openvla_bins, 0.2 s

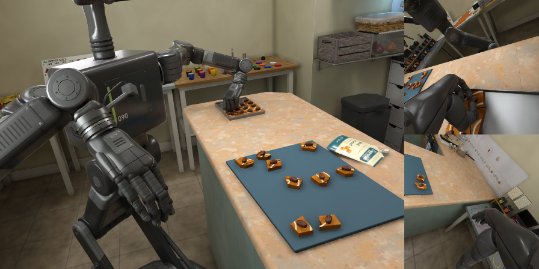R -105 118 548, 10 90 42, 79 18 -59, 96, tips 15 -12 123, 21 106 124, 4 106 125, -13 107 122, -28 104 102. L 139 -109 1467, 10 90 42, 64 -39 67, 3, tips 18 -33 107, 18 -57 109, 7 -45 63, -11 -43 56, -22 -42 51. Base. Camera 1458, -10 -90 -42

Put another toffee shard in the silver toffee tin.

128 128 128 128 128 128 255 128 128 128 128 128 128 128 128 128 128 128 128 128 128 128 128 128 128 128 128 128 4 129 132 130 127 122 132 128 129 128 129 129 128 128 128 128 128 128 128
